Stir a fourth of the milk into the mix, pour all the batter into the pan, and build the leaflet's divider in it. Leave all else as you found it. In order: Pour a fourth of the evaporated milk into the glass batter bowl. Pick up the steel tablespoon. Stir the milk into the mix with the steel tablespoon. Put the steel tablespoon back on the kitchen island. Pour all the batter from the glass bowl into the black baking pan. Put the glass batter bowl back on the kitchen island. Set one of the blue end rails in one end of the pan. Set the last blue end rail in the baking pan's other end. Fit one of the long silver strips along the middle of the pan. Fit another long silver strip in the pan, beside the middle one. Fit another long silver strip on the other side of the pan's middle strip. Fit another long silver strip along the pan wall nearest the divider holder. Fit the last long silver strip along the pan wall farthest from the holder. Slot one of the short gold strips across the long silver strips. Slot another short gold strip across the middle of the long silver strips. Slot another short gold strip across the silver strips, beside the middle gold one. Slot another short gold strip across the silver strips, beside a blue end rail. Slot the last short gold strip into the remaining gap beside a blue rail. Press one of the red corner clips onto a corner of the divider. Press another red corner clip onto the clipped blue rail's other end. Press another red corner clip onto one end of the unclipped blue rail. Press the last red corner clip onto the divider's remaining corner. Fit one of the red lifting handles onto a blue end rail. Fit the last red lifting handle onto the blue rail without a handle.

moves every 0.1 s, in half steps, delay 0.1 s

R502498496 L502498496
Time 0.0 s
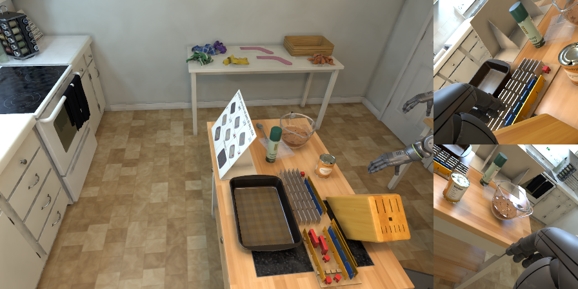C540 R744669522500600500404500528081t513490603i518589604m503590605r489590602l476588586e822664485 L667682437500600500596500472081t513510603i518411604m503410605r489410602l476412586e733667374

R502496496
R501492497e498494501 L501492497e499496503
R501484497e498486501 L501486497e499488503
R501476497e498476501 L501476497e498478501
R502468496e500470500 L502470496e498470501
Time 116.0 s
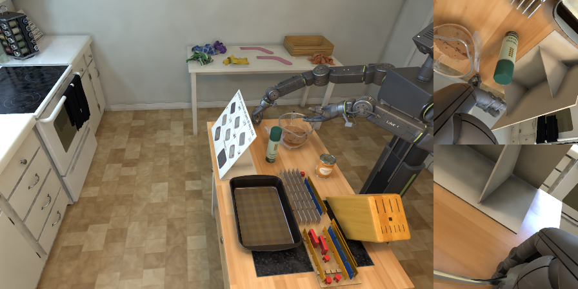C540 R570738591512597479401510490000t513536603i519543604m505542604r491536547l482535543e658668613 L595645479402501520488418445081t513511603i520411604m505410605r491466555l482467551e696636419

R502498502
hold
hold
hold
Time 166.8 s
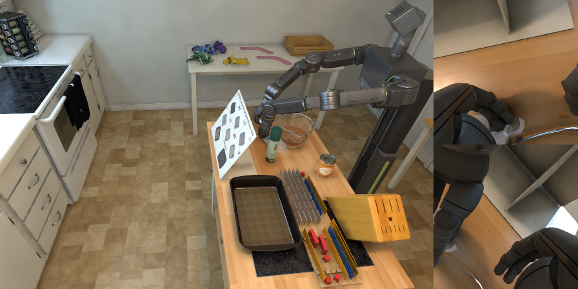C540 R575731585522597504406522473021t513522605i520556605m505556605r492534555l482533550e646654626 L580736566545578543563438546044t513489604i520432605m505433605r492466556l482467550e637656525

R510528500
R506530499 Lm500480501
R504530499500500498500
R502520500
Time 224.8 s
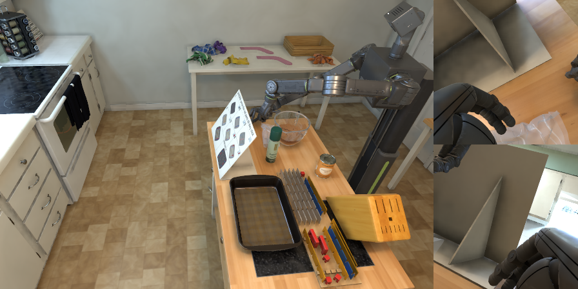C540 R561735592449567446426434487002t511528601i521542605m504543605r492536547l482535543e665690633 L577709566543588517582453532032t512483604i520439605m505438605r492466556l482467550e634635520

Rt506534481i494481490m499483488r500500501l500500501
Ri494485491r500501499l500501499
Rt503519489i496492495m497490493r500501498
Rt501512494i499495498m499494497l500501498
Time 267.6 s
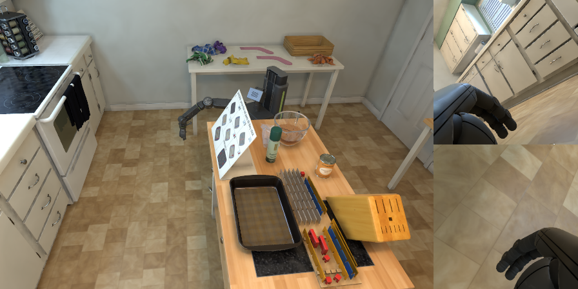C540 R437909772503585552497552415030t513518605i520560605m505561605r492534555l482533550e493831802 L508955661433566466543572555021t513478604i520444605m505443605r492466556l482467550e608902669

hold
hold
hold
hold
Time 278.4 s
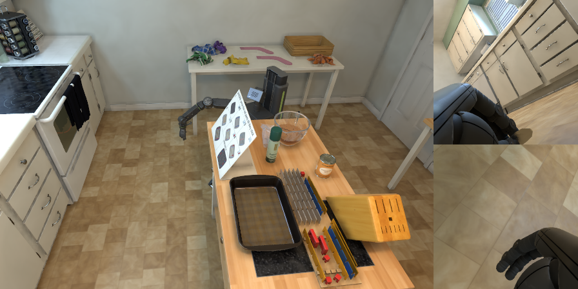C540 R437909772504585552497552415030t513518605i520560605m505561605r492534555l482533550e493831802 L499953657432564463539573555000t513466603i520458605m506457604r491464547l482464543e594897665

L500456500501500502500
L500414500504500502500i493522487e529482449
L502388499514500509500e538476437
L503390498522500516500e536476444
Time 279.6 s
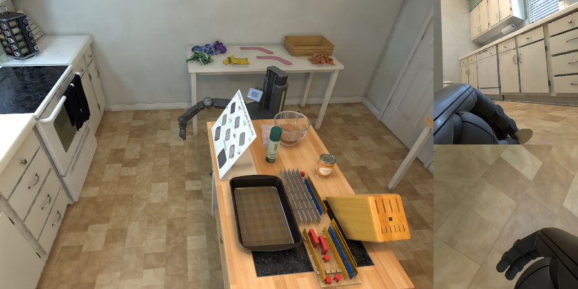C540 R437909772504585552497552415030t513518605i520560605m505561605r492534555l482533550e493831802 L500919657417554486521554582000t513466603i520458605m506457604r491464547l482464543e607891650

L504440499536498526500
L504440499536498526500e512492489
L504438499536498526500e511492487
L504438499536498526500e510492490
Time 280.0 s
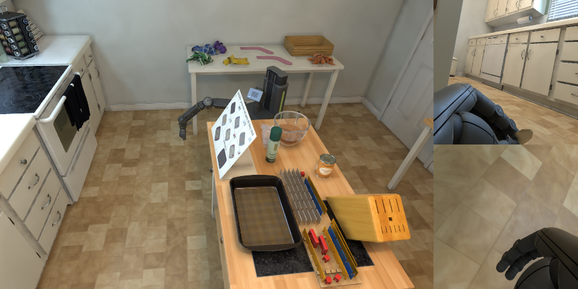C540 R437909772504585552497552415030t513518605i520560605m505561605r492534555l482533550e493831802 L501908657410543496514537592000t513466603i520458605m506457604r491464547l482464543e610890648

L503440500536498526500e510496493
L503440500536498526500
L504442499536498526500
L504444499533500525500
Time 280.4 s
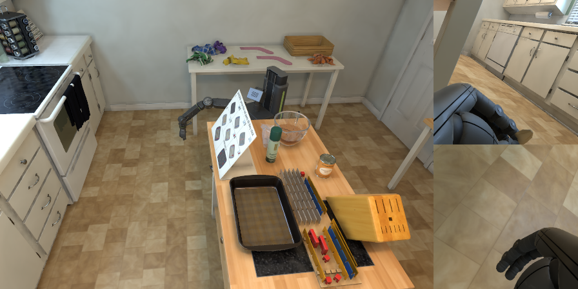C540 R437909772504585552497552415030t513518605i520560605m505561605r492534555l482533550e493831802 L501898657404529503508517598000t513466603i520458605m506457604r491464547l482464543e611889646

L503460500523500518500
L501478502
hold
L500498500501500502500
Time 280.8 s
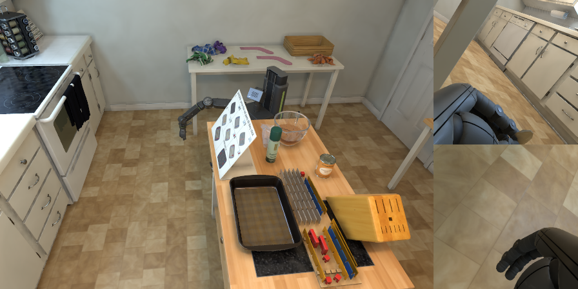C540 R437909772504585552497552415030t513518605i520560605m505561605r492534555l482533550e493831802 L501890658402518506507503600000t513466603i520458605m506457604r491464547l482464543e612889646

hold
hold
hold
hold
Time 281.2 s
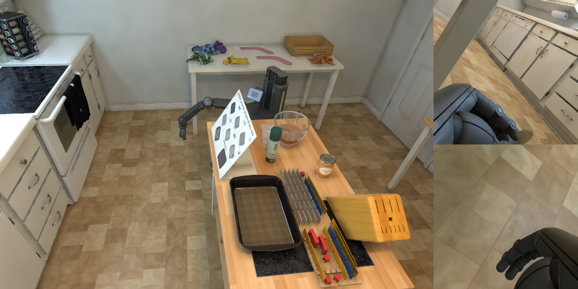C540 R437909772504585552497552415030t513518605i520560605m505561605r492534555l482533550e493831802 L501890658402517507507502600000t513466603i520458605m506457604r491464547l482464543e612889646

hold
R500496500 L503496500
R500492500 L503492500
R500486500e499490498 L502486499e499486498
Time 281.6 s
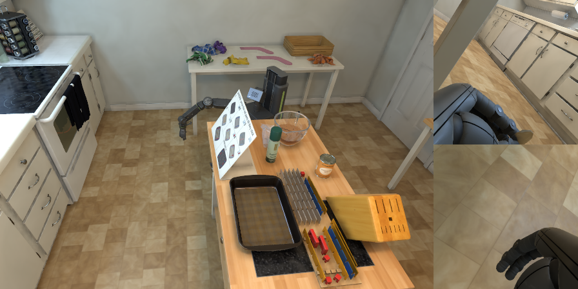C540 R437909772504585552497552415030t513518605i520560605m505561605r492534555l482533550e493831802 L501890658402517507507502600000t513466603i520458605m506457604r491464547l482464543e612889646

R501478502e499480498 L500478500e498476501
R501470502e499472498 L500470500e498468501
R503462500e499466498 L501464502e498462501
R502454499e499458498 L500456500e498456501
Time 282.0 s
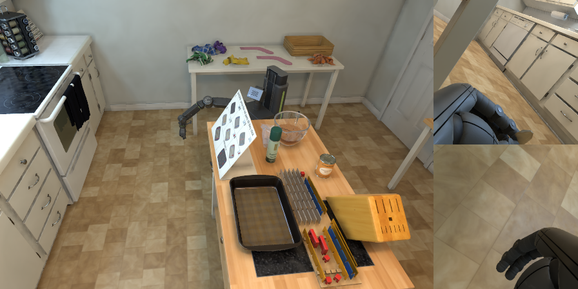C540 R437906772503585552497552415030t513518605i520560605m505561605r492534555l482533550e493828802 L501886658402517507507502600000t513466603i520458605m506457604r491464547l482464543e612886646

R502446499e499450498 L500446500e498450501
R500440500e499446498 L500440500e497446500
R501434502e500442500 L503434500e498444497
R501438502e500444500 L502438499e499446498
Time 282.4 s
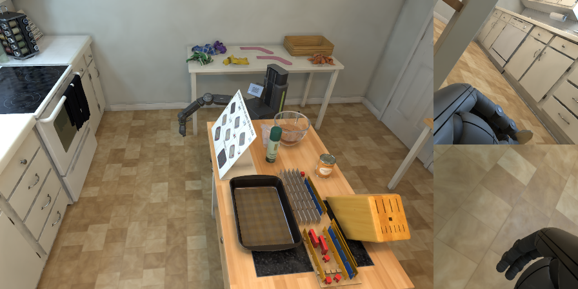C540 R437897772503585552497552415030t513518605i520560605m505561605r492534555l482533550e493819802 L501878658402517507507502600000t513466603i520458605m506457604r491464547l482464543e612878646

R503440500e500446500 L502440499e497448500
R502446499e499452498 L500446500e498450501
R500446500e500452497 L501446502e498450501
R500450500e499454496 L501450502e498450501
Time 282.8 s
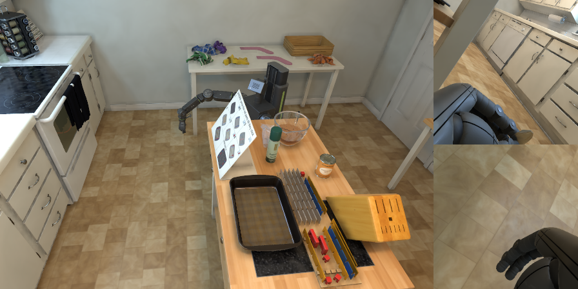C540 R437887772503585552497552415030t513518605i520560605m505561605r492534555l482533550e493809803 L501868658402517507507502600000t513466603i520458605m506457604r491464547l482464543e612868646

R501448502e500452497 L500448500e498450501
R503450500e500452497 L502450499e498450501
R503446500e499450498 L502446499e497448500
R502448499e500452497 L503448500e500448500
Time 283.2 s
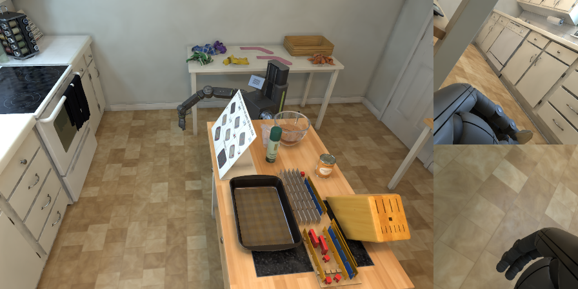C540 R437878772504585552497552415030t513518605i520560605m505561605r492534555l482533550e493801803 L501859658402517507507502600000t513466603i520458605m506457604r491464547l482464543e612860646

R500448500e499452496 L500448500e498448501
R500446500e499450496 L500448500e498448501
R501446502e500450497 L500448500e498448501
R503446500e500450497 L503448500e498448501
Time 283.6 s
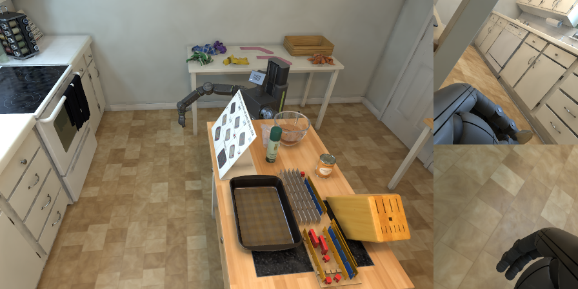C540 R437869772504585552497552415030t513518605i520560605m505561605r492534555l482533550e493792803 L501850658402517507507502600000t513466603i520458605m506457604r491464547l482464543e612851646

R503444500e499450498 L503444500e497448500
R502448499e499452496 L503448500e498450501
R500450500e499452496 L500450500e498450501
R500448500e499452496 L500448500e498448501
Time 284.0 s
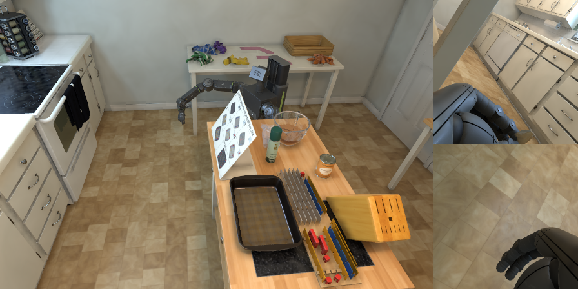C540 R437860772503585552497552415030t513518605i520560605m505561605r492534555l482533550e493783803 L501841658402517507507502600000t513466603i520458605m506457604r491464547l482464543e612842646

R501446502e500450497 L500446500t506467480i493522486e498446501
R503442500e499448498 L503442500e497446500
R503444500e499450498 L503446500e497448500
R502446499e500452497 L502448499e497450500
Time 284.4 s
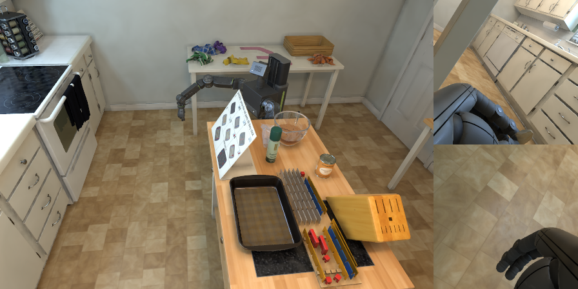C540 R437851772504585552497552415030t513518605i520560605m505561605r492534555l482533550e493774803 L501832658402517507507502600000t513466603i520458605m506457604r491464547l482464543e612833646

R502450499e499454496 L500450500e498450501
R503448500e499450496 L500446500e498448501
R501446502e500448497 L501444502e498448501
R501446502e500450497 L503448500e498448501
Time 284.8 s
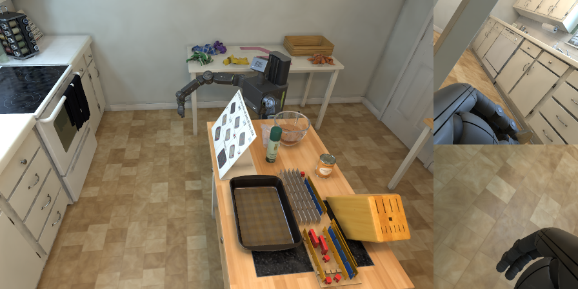C540 R437843772504585552497552415030t513518605i520560605m505561605r492534555l482533550e493765803 L501823658402517507507502600000t513466603i520458605m506457604r491464547l482464543e612824646

R501446502e499452496 L503448500e498448501
R503448500e499452496 L502448499e498448501
R502444499e500450497 L502444499e497448500
R502448499e499452496 L502450499e498450501
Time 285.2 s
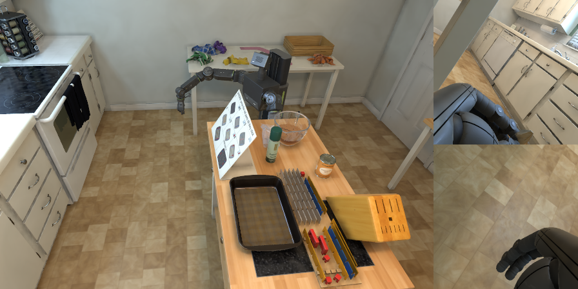C540 R437834772504585552497552415030t513518605i520560605m505561605r492534555l482533550e493756803 L501814658402517507507502600000t513466603i520458605m506457604r491464547l482464543e612815646

R502448499e499452496 L503450500e498450501
R503450500e499452496 L501450502e498450501
R503448500e500452497 L501446502e497448500
R503446500e500452497 L500446500e497448500
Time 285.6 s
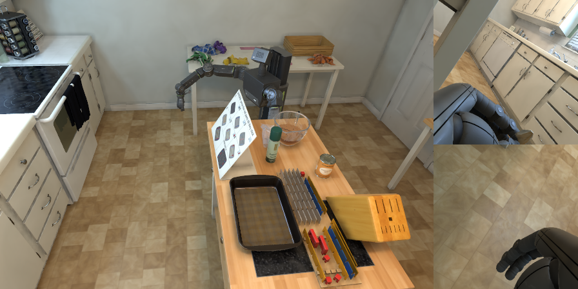C540 R437825772504585552497552415030t513518605i520560605m505561605r492534555l482533550e493747803 L501806658402517507507502600000t513466603i520458605m506457604r491464547l482464543e612806646

R503446500e499452496 L502448499e498448501
R503448500e499452496 L502450499e498448501
R501452502e498454494 L503452500e500450503
R501458502e500458493 L503458500e500450503
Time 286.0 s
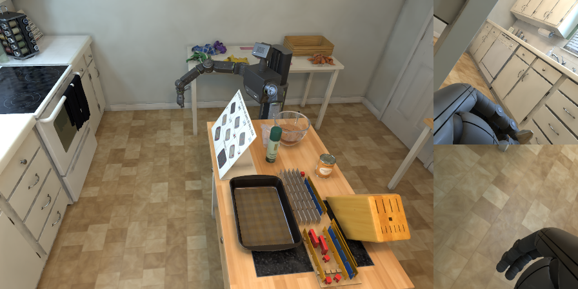C540 R437816772504585552497552415030t513518605i520560605m505561605r492534555l482533550e493739803 L501797658402517507507502600000t513466603i520458605m506457604r491464547l482464543e612797646

R502464499e500464493 L503466500e500460503
R502472499e498474494 L502474499e498470501
R502482499 L500482500e498482501
hold
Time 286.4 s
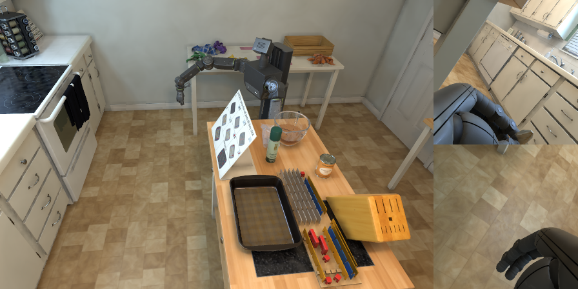C540 R437810772504585552497552415030t513518605i520560605m505561605r492534555l482533550e493732802 L501791658402517507507502600000t513466603i520458605m506457604r491464547l482464543e613790646

R503494500
L503496500
hold
hold
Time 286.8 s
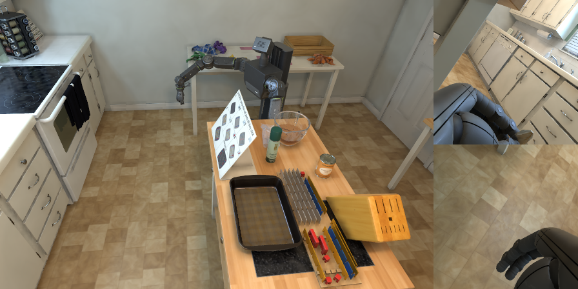C540 R437809772504585552497552415030t513518605i520560605m505561605r492534555l482533550e493731802 L501790658402517507507502600000t513466603i520458605m506457604r491464547l482464543e612789646

hold
hold
hold
R503492500 L503494500
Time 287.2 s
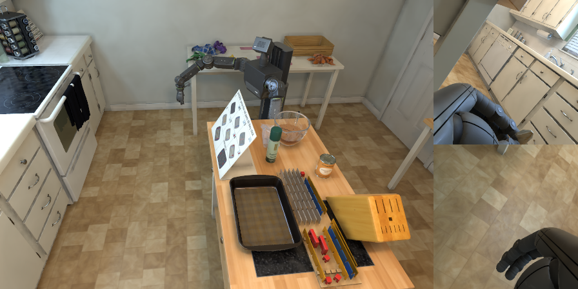C540 R437809772504585552497552415030t513518605i520560605m505561605r492534555l482533550e493731802 L501790658402517507507502600000t513466603i520458605m506457604r491464547l482464543e613789646

R503486500e499492496 L503486500e497490500
R503476500e499482496 L502478499e497478500
R502468499e499472496 L500468500e498468501
R502458499e499464496 L500460500e498460501
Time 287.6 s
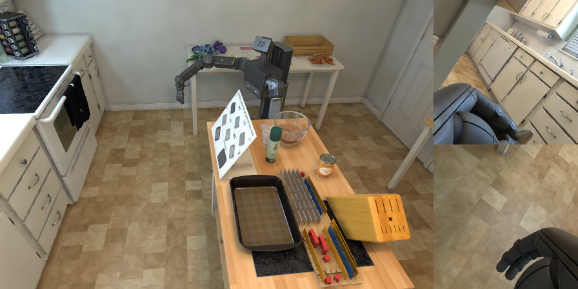C540 R437807772504585552497552415030t513518605i520560605m505561605r492534555l482533550e493729803 L501788658402517507507502600000t513466603i520458605m506457604r491464547l482464543e613787646

R503450500e499456496 L503450500e498454501
R501442502e500450497 L503442500e497448500
R503434500e500444500 L503434500e496444498
R503436500e499444498 L503436500e496444498
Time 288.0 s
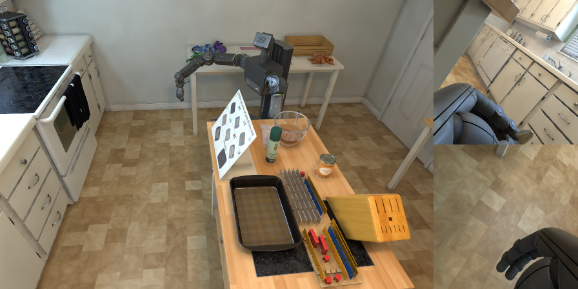C540 R437799772504585552497552415030t513518605i520560605m505561605r492534555l482533550e493721803 L501780658402517507507502600000t513466603i520458605m506457604r491464547l482464543e612780646

R503442500e500446497 L502442499e497446500
R503444500e499448496 L502444499e497448500
R503446500e499452496 L500448500t505468481i493523485e497450500
R503446500e499452496 L501448502e497450500
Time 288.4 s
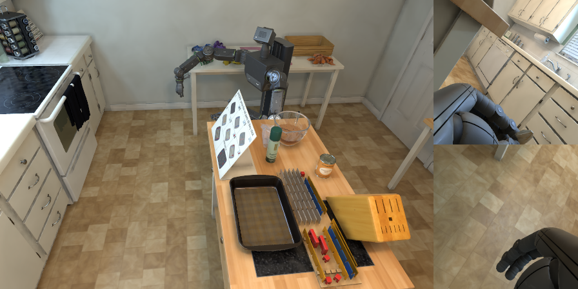C540 R437789772503585552497552415030t513518605i520560605m505561605r492534555l482533550e493711803 L501770657402517507507502600000t513466603i520458605m506457604r491464547l482464543e612770646

R503450500e499454496 L503450500e498450501
R503448500e499452496 L503446500e498448501
R502448499e499452496 L503448500e498448501
R503444500e499450496 L503446500e497448500
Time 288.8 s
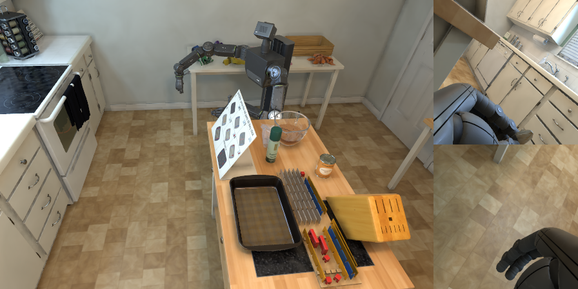C540 R437780772504585552497552415030t513518605i520560605m505561605r492534555l482533550e493703803 L501761658402517507507502600000t513466603i520458605m506457604r491464547l482464543e612762646

R503446500e499452496 L503448500e497450500
R503450500e499454496 L503450500e498452501
R503448500e499454496 L503448500e498450501
R503448500e499454496 L500448500e497450502
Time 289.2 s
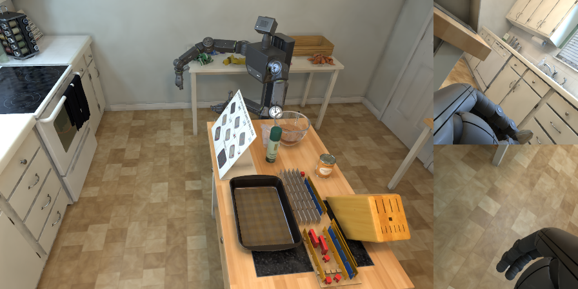C540 R437771772504585552497552415030t513518605i520560605m505561605r492534555l482533550e493694803 L501752658402517507507502600000t513466603i520458605m506457604r491464547l482464543e612753646

R503448500e499452496 L502448499e496448501
R503450500e498454494 L502450499e498450501
R503446500e499452496 L503446500e497448500
R503446500e499452496 L503446500e497448500
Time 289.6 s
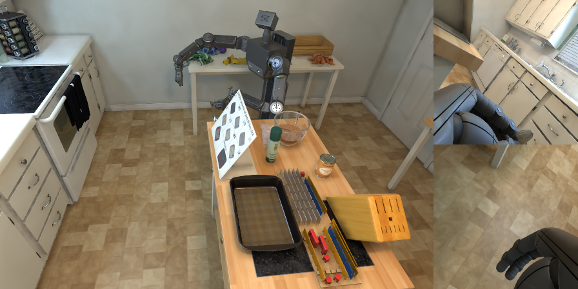C540 R437763772504585552497552415030t513518605i520560605m505561605r492534555l482533550e493685803 L501744658402517507507502600000t513466603i520458605m506457604r491464547l482464543e612744646

R503448500e499452496 L503448500e497448500
R503448500e498452494 L503448500e498450501
R503448500e498452494 L503450500e498450501
R503446500e499452496 L503448500e497450502
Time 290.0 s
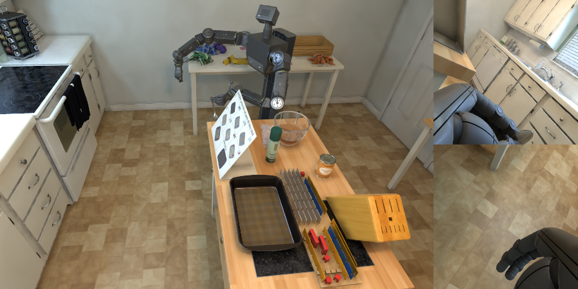C540 R437754772504585552497552415030t513518605i520560605m505561605r492534555l482533550e493676803 L501735658402517507507502600000t513466603i520458605m506457604r491464547l482464543e612735646

R503446500e499452496 L503448500e496450501
R503448500e499454496 L503448500e496450501
R503450500e498454494 L503448500e496450501
R503448500e498454494 L502448499e496450501
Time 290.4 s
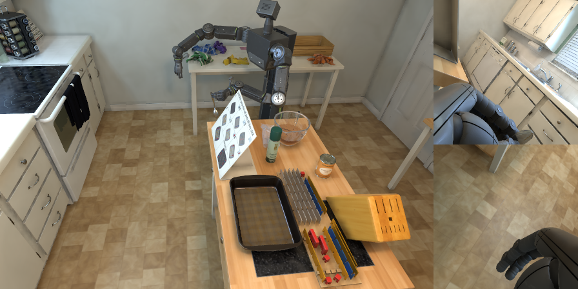C540 R437745772504585552497552415030t513518605i520560605m505561605r492534555l482533550e493668803 L501726658402517507507502600000t513466603i520458605m506457604r491464547l482464543e612727646

R503450500e498454494 L502450499e497450502
R503446500e499452496 L502448499e497448502
R503446500e499450496 L503446500e498448501
R503446500e499452496 L503446500e497448500
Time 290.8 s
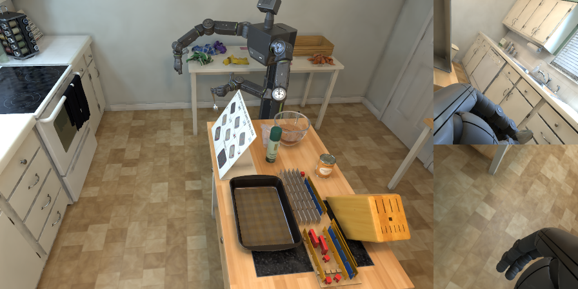C540 R437737772504585552497552415030t513518605i520560605m505561605r492534555l482533550e493659803 L501718657402517507507502600000t513466603i520458605m506457604r491464547l482464543e612718646

R503450500e498454494 L503450500e497450500
R503456500e500458493 L503458500e497452502
R503466500e498464491 L503466500e498458504
R503474500 L503476500e498470504
